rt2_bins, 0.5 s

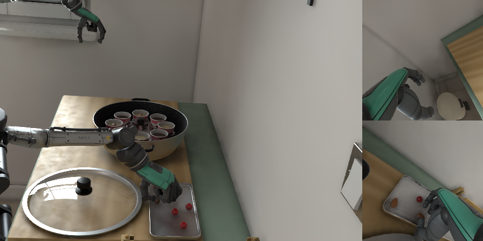R 524 -475 17, 5 -2 -100, 92 -38 5, 14, tips 17 27 106, 17 68 108, 7 43 74, -10 40 66, -21 39 59. L 504 416 215, 0 0 -100, -100 1 0, 62, tips 15 -8 125, 24 -86 126, 7 -85 125, -10 -41 66, -21 -39 59. Base. Camera 147 -1441 744, 36 83 -42, 93 -35 9

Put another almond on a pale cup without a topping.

0 144 121 126 128 128 128 216 129 127 129 128 128 128 128 128 128 128 128 128 128 128 128 128 128 128 128 128 128 91 128 128 128 128 128 128 128 128 128 128 128 128 128 128 128 128 128 128
